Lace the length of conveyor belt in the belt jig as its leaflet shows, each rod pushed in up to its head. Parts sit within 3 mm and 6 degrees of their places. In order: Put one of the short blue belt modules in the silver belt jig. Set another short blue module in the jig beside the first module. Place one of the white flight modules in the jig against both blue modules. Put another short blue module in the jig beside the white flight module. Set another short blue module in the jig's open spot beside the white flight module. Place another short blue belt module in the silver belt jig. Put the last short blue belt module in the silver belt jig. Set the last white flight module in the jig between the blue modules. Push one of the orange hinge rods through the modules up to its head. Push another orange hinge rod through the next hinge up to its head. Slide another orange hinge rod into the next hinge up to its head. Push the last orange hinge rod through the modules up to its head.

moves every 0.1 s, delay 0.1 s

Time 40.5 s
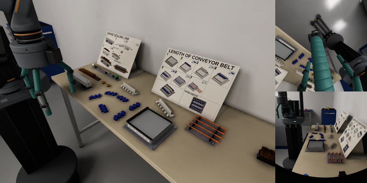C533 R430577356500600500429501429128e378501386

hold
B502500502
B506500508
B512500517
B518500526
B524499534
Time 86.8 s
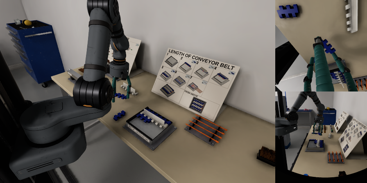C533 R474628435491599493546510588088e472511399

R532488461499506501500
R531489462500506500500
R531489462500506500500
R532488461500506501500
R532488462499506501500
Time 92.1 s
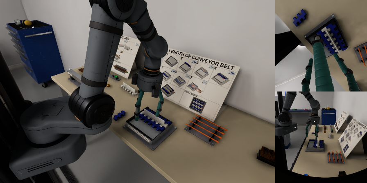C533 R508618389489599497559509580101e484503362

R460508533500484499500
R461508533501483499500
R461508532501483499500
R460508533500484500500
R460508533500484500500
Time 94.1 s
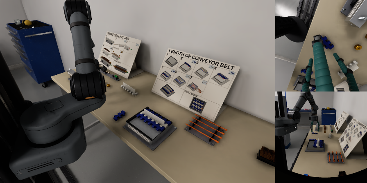C533 R434633452504599489459512590101e443519418

hold
hold
R500505500
R499510500
R499513500
R499514501
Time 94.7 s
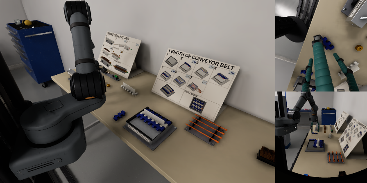C533 R434635452504599489459512591101e442520419

R500512500
R500507501
R500503500
hold
hold
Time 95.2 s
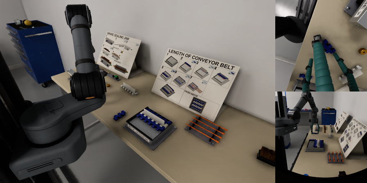C533 R434641452504599489459512591102e441523422

R500500500500500500485
hold
hold
hold
hold
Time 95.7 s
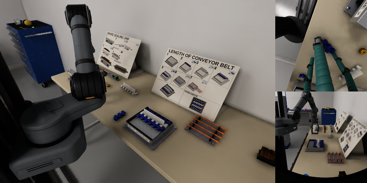C533 R434641452504599489459512591089e441523422

hold
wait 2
R501495500
R502491498500501500500
R508489491500505501500
R516489482501509501500
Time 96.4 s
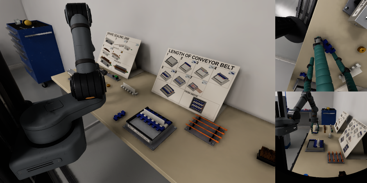C533 R435638452503599489460512591089e442521421

R524489474501513500500
R530491468501516500500
R532493466501518501500
R532494466500518501500
R532494466500518501500
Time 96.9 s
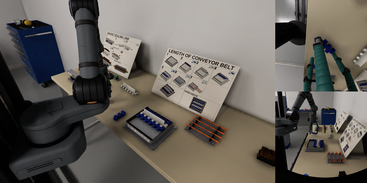C533 R447633438500600491484509598089e453513407

R532493466500518500500
R532493465499517500500
R532494465499517501500
R532494466500518501500
R532493466499518501500
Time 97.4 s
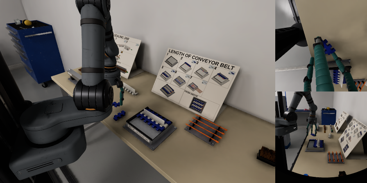C533 R466629416495600493521508597089e466507390

R531493466499517501500
R531494466499517501500e518497465
R532494466499518501500
R532494466499518500500
R529496469498516500500
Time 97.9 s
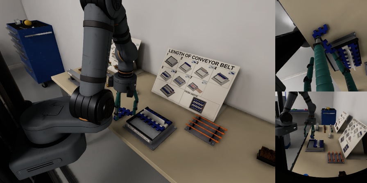C533 R484625397490599495553510584089e476504370

R525498473498514501500
R520501479499511501500
R514504485499508500500
R508506492
R502506498
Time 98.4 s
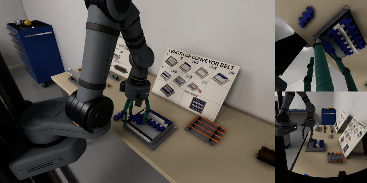C533 R495626385487599496570512571089e482504360

R500504500
hold
hold
hold
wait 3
R500501501
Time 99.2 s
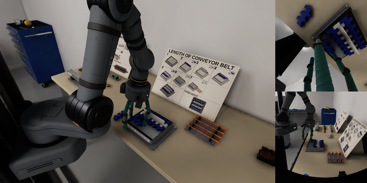C533 R495627384488599495569512571089e483505361

R500501502
R500503502
R500504501
R500505500
R500505500
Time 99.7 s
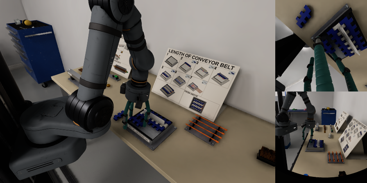C533 R495629385488599495569512571089e484505363

R499505501
R499505501
Re501504499
R500502500
hold
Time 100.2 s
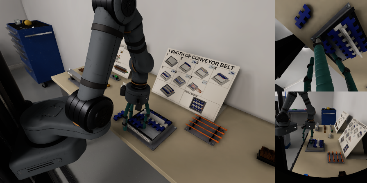C533 R495631385488599495570512571089e485507364

R500500501
R500500501
hold
hold
R500500500500500500507
hold
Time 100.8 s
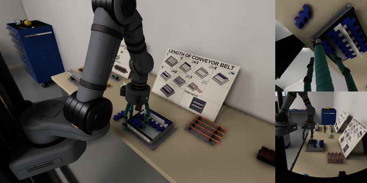C533 R495631385488599495570512571089e485507364

hold
hold
R500500500
hold
hold
R500493500500501500500
